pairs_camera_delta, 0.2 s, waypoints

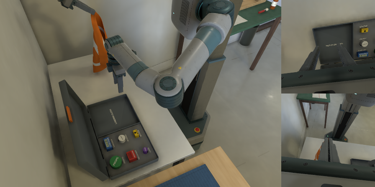R -262 -447 1141, 70 21 69, 39 69 -61, 2. L -116 -40 1104, -1 67 75, 39 69 -61, 59. Base. Camera 1005, 1 -66 -75

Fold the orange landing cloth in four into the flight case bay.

R: position x=+0 y=+0 z=+0 rotation rx=+0.0 ry=+0.0 rz=-0.1 grip=-1 | L: position x=+0 y=+0 z=+0 | base forward=+0 left=+0 turn_left=+0.0
